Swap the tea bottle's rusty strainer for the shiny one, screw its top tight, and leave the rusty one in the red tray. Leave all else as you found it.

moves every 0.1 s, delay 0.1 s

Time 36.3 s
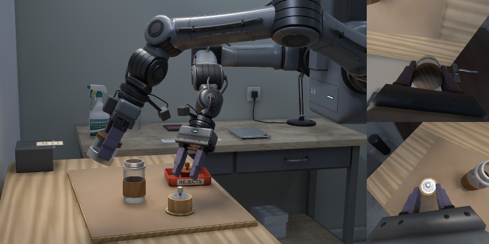C510 R500591585470578445412500548040e518522696 L454567546454588492520501402060e554492525

hold
hold
R499502499
R498505497
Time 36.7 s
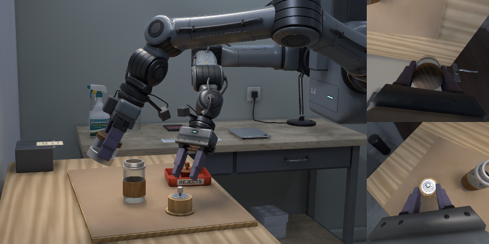C510 R500592585470578445412500548040e518522696 L454567546454588492520501402060e554492525

R497508494
R496511492
R496512492
R495511493
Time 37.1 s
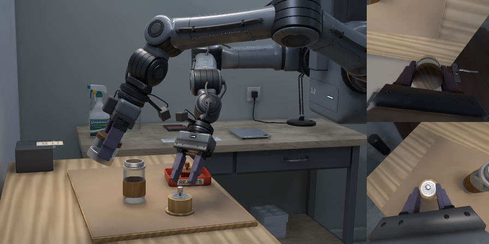C510 R499595582470578445412500548040e518524694 L454567546454588492520501402060e554492525

R497509494
R498506495
R498503497
hold
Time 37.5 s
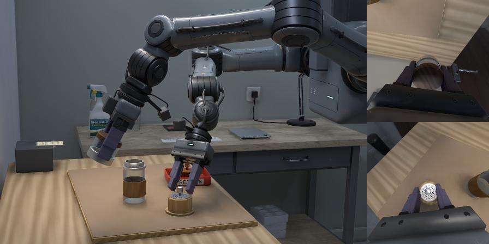C510 R498599580470578445412500548040e518527691 L454567546454588492520501402060e554492525

hold
hold
R500500500500500500460
hold
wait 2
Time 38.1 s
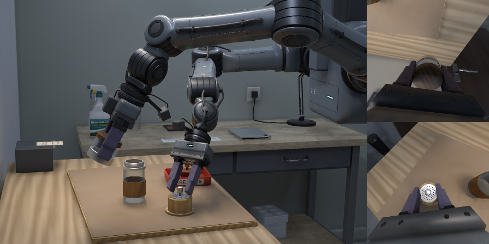C510 R497599579470578445412500548040e518527691 L454567546454588492520501402060e554492525

hold
hold
hold
hold
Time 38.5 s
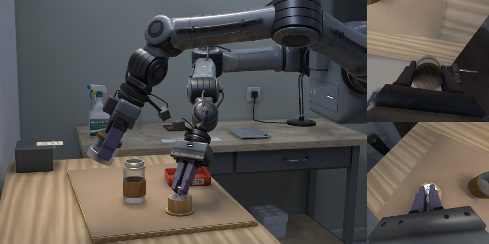C510 R497599579470578445412500548013e518527691 L454567546454588492520501402060e554492525

R500498500
R500494500
R500489501
R500484501
R498478501
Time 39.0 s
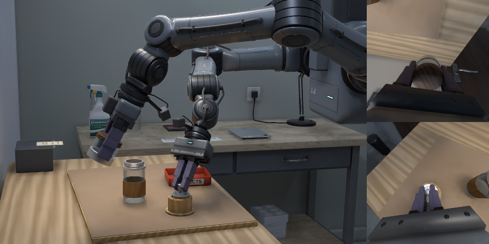C510 R498597580470578445412500548013e518525691 L454567546454588492520501402060e554492525

R495474503
R489469507
R483467511
R476467514500499500500e501478513
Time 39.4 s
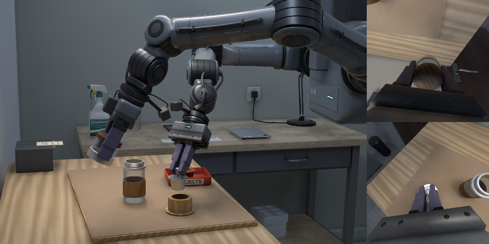C510 R495586581470578445412500548013e518519693 L454567546454588492520501402060e554492525

R469470518
R464475522
R462482523500499500500
R466491521
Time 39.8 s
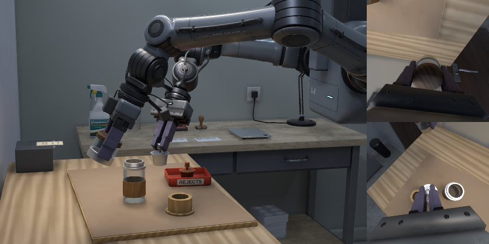C510 R482572589470578445412500547013e518511700 L454567546453588492520501402060e554492525

R471499518
R478503513
R487504508
R494503503
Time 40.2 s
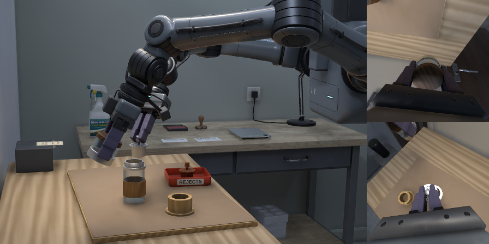C510 R469571597471578445412500547013e519511703 L454567546454588492520501402060e554492525

R498502501
hold
R500500500
hold
R500501500
R500503500
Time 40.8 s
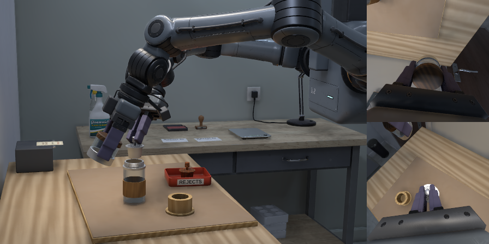C510 R467571598471578445412500547013e519512704 L454567546454588492520501402060e554492525

R499507499
R499509499
R500510500
R500511500
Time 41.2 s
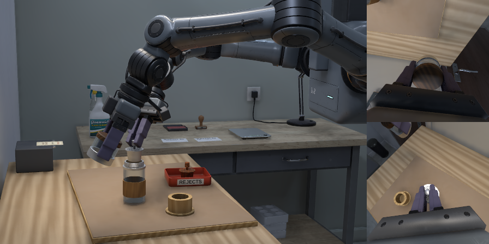C510 R467574597471578445412500547013e518513703 L454567546454588492520501402060e554492525

R499512500
R500512500
R500509500
R500507500
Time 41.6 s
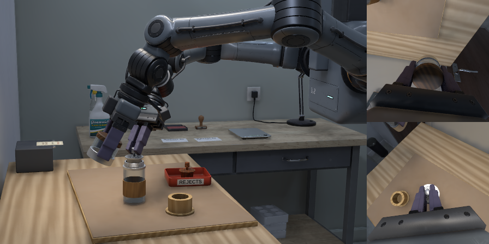C510 R467579598471578445412500547013e518516703 L454567546454588492520501402060e554492525

R500504499
hold
R500500500
hold
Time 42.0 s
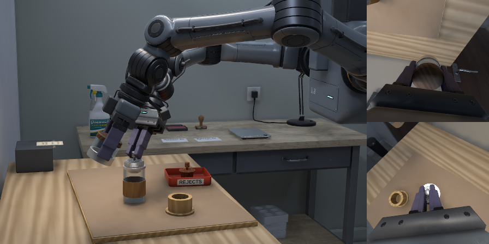C510 R467581597471578445412500547013e518517703 L454567546454588492520501402060e554492525

hold
R500500500500499500540 L500500501
R500500500500500500540 L501500503501499499500
R500500500500500500540 L501500505
R500500500500500500540 L501500506501499498500
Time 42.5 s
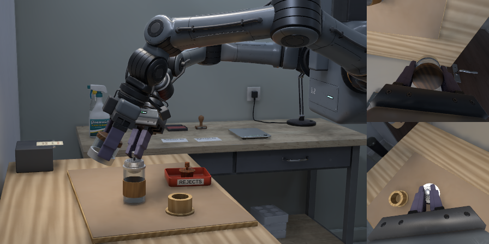C510 R467581597471578445411500547022e518517703 L454567547454589492521502402060e554492526

R500500500500500500540 L502500507501499498500
R500499501500500500540 L502500508501498498500
R501496503499499501540 L503501509501498498500
R503492505498498501529 L502501510501498498500
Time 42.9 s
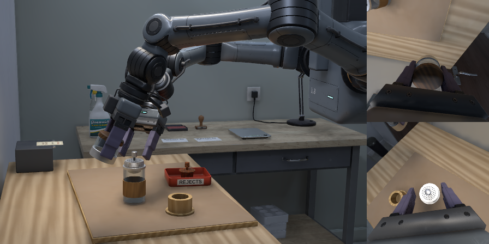C510 R467581598471578444411500546073e518517703 L455567550457590492523503403060e553492528

R504491509496497502500 L502500509501498498500
R503492511493495503500 L502500508501499498500
R503496514489493505500 L503501509501499497500e497496507
R502501515486491506500 L503501509501498497500
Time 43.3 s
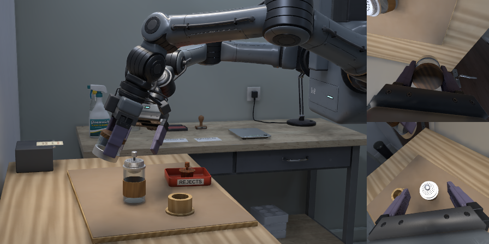C510 R469577602472572436409500541094e519518712 L456568554460591493525503403060e551492530

R500510516483488506500 L502500509501498498500
R498518515480486506500 L502501509502498498500
R497523515478486505500 L503501509501498498500
R498524513478486504500 L502500509501498498500
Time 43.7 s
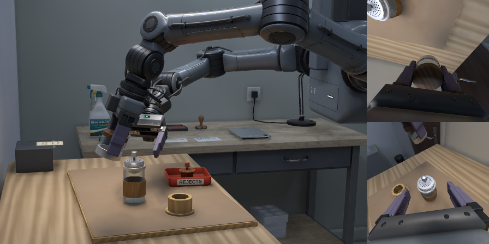C510 R468583609480549415403500523094e524530728 L457568558464593494528505404060e549491533

R499523510480488504500 L502500508501499498500
R499520507483490503500 L501500506501499498500
R500516503488492501500 L501500504
R500511501492495500500 L501500503500499499500
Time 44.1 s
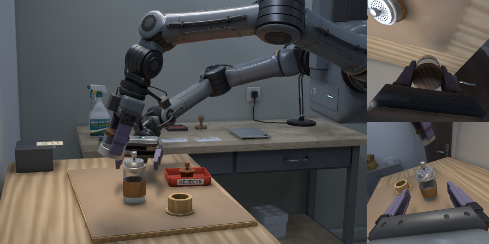C510 R468592613494523403400500506094e528546729 L458568561466594494530505405060e548491535

R500506500495497500500
L500500501
hold
hold
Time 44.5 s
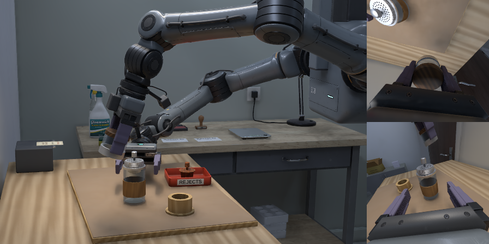C510 R468595613498517401400500502094e529551726 L458568562467594494531505405060e547491536

R500502495501501500484 L502500508501499498500
R500504490 L505500517502497496500
R500506484500500500500 L507501527503494493500
R500507480 L509502535504492491500
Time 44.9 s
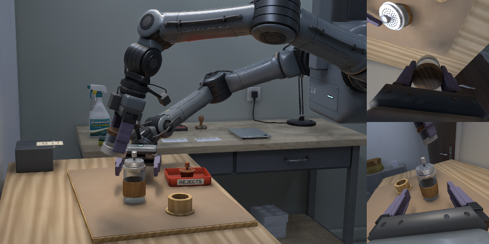C510 R468596610498518402400500502094e528551724 L460568567471596495535505406060e546491538

R499508476 L511502545504491489500e485500540
R499508476 L513502550504490487500
R500507478 L513501547503490488500
R500506483 L511502540502491489500e493502544
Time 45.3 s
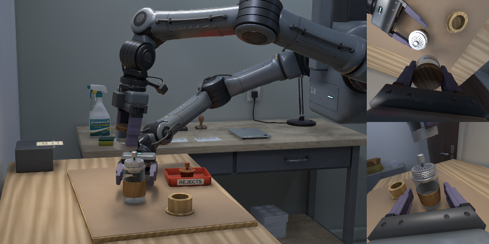C510 R468599600498517402400500502078e527554715 L464569587489599498548504413060e540492555

R500504488 L508501530502493492500e495500537
R500502492 L505499521501495495500e498502524
R499501496 L503500510501498497500
hold
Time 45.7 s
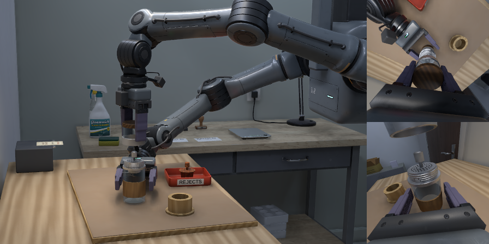C510 R468601595498518402400500502078e526555710 L468570599499600500557500418060e537493571

hold
hold
R500499500500500500460 L499504500
R500500500500500500460 L499508499
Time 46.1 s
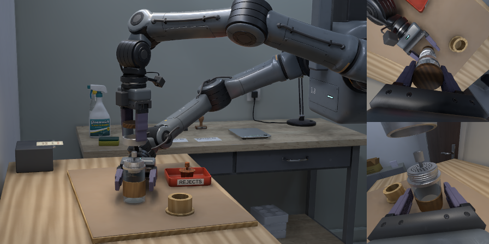C510 R468601595498518402400500502078e526556710 L468570599500600500557500418060e537494572

R500500500500500500460 L500513499
L500515500
R500500500500500500460 L499516500
R500500500500500500490 L499516500
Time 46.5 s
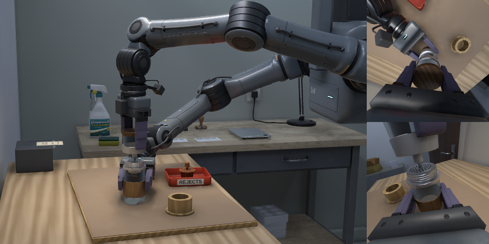C510 R468601595498517402400500502060e526555710 L467576599500600500556500417060e536496571

R500500500500500500490 L500512499
R500500500500500500490 L500508499
L500504500
hold
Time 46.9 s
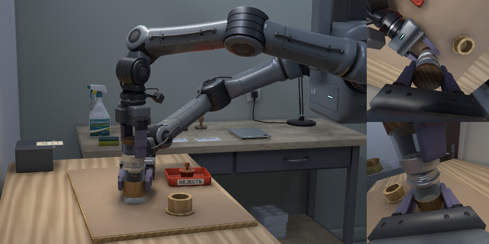C510 R468601595498517402400500502060e526555710 L467581599500600500557500418060e535499570

hold
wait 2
L500500501500504500500
L500501501500511500500
L500502501500517500500
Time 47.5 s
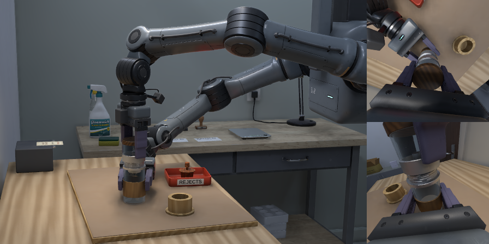C510 R468601595498517402400500502060e526556710 L467581599500600500555500416060e535500570

L500502500500518500500
L500502500500518500500
L500502500500518500500e502494501
L500504500500517500500
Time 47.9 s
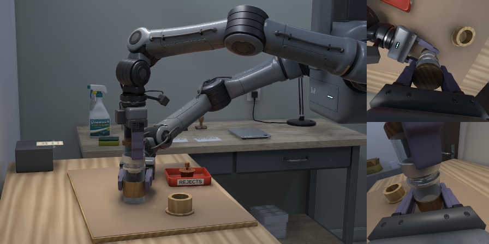C510 R468601595498517402400500502060e526555710 L467582599500600500530500405060e535499570

R501500500 L500506500500516500500
L500504500500512500500
L500503500500506500500
hold
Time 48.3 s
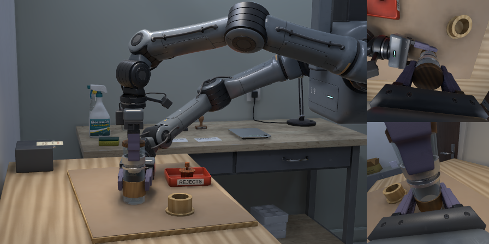C510 R468601595498518402400501503060e526555710 L467582599500600500508500400061e536497571

hold
L500504500500523500500
L500504500500548500500
L500504500500556500500e501497501
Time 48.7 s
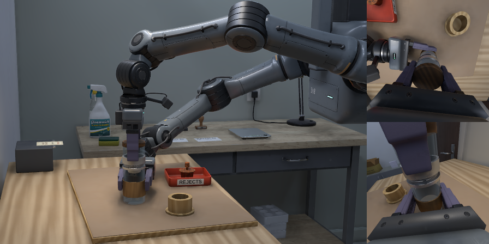C510 R468601595497518402400500503060e526555710 L467582599500600500492500400060e536496571

L500504500500556501500e499501500
L500504500500557501500e499502500
L500504500500557501500e499501501
L500504500500557501500e498503500
